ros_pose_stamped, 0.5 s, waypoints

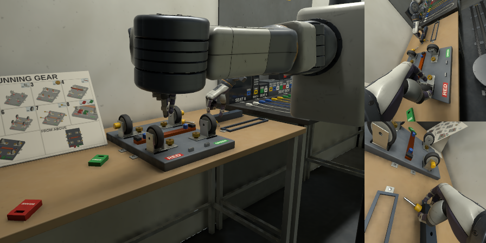R 574 -172 868, 1 0 -100, 53 85 0, 20, tips 15 23 124, 15 71 125, 7 43 74, -10 40 66, -21 39 60. L 401 286 990, 0 1 -100, -47 88 1, 16, tips 15 -25 125, 15 -68 126, 6 -43 74, -10 -40 66, -21 -39 59. Base. Camera -167 830 1164, 66 -70 -25, -73 -68 -2
right_pose: {position: {x: 0.5738, y: -0.1724, z: 0.8679}, orientation: {x: 0.275, y: 0.961, z: -0.001, w: 0.004}}
right_gripper: {position: 0.0197}
right_thumb: {thumb_x: 0.0148, thumb_y: 0.0227, thumb_z: 0.1243}
right_index: {index_x: 0.0153, index_y: 0.0713, index_z: 0.1254}
right_middle: {middle_x: 0.0065, middle_y: 0.0434, middle_z: 0.0741}
right_ring: {ring_x: -0.0098, ring_y: 0.0404, ring_z: 0.0662}
right_little: {little_x: -0.0213, little_y: 0.0395, little_z: 0.0599}
left_pose: {position: {x: 0.4007, y: 0.2855, z: 0.9905}, orientation: {x: 0.243, y: -0.970, z: -0.003, w: 0.002}}
left_gripper: {position: 0.0157}
left_thumb: {thumb_x: 0.0148, thumb_y: -0.0251, thumb_z: 0.1248}
left_index: {index_x: 0.0150, index_y: -0.0684, index_z: 0.1259}
left_middle: {middle_x: 0.0064, middle_y: -0.0432, middle_z: 0.0744}
left_ring: {ring_x: -0.0102, ring_y: -0.0401, ring_z: 0.0658}
left_little: {little_x: -0.0212, little_y: -0.0392, little_z: 0.0592}
base: {forward: 0.0000, left: 0.0000, turn_left: 0.000}

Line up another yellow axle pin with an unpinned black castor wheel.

right_pose: {position: {x: 0.5749, y: -0.1689, z: 0.8367}, orientation: {x: 0.301, y: 0.953, z: -0.001, w: 0.002}}
right_gripper: {position: 0.0198}
right_thumb: {thumb_x: 0.0149, thumb_y: 0.0225, thumb_z: 0.1243}
right_index: {index_x: 0.0153, index_y: 0.0714, index_z: 0.1254}
right_middle: {middle_x: 0.0057, middle_y: 0.0434, middle_z: 0.0739}
right_ring: {ring_x: -0.0098, ring_y: 0.0404, ring_z: 0.0666}
right_little: {little_x: -0.0211, little_y: 0.0395, little_z: 0.0600}
left_pose: {position: {x: 0.4007, y: 0.2856, z: 0.9903}, orientation: {x: 0.243, y: -0.970, z: -0.003, w: 0.002}}
left_gripper: {position: 0.0154}
left_thumb: {thumb_x: 0.0146, thumb_y: -0.0243, thumb_z: 0.1248}
left_index: {index_x: 0.0148, index_y: -0.0680, index_z: 0.1258}
left_middle: {middle_x: 0.0063, middle_y: -0.0432, middle_z: 0.0746}
left_ring: {ring_x: -0.0103, ring_y: -0.0400, ring_z: 0.0658}
left_little: {little_x: -0.0210, little_y: -0.0394, little_z: 0.0588}
base: {forward: 0.0000, left: -0.0002, turn_left: -0.001}
